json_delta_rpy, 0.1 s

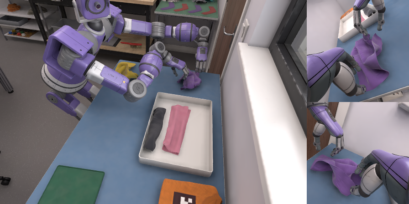R 537 151 71, 22 15 -96, 97 -9 21, 34, tips 15 22 124, 21 71 125, 4 71 125, -12 72 122. L 630 285 47, 0 0 -100, -17 99 0, 38, tips 15 -20 124, 21 -73 125, 4 -73 125, -13 -74 122. Base. Camera 579 -829 762, -15 71 -69, 97 23 3

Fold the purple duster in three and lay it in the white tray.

{"left": {"position": {"x": 0.4, "y": 0.8, "z": -1.0}, "thumb": {"thumb_x": 0.0, "thumb_y": 1.0, "thumb_z": 1.0}}}
